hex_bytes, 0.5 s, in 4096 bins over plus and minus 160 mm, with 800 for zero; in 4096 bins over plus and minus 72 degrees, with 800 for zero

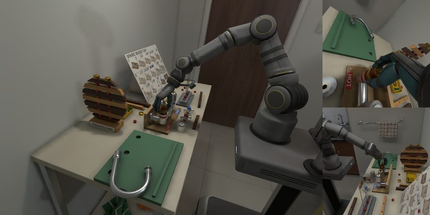R 34 395 686, 1 100 0, -84 1 -54, 35, tips 13 15 104, 20 63 105, 5 62 105. Base. Camera 493, 3 49 87, 100 -6 0

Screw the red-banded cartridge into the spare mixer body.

7FD7F180580A7FB201925800800800800800800800800800800800800
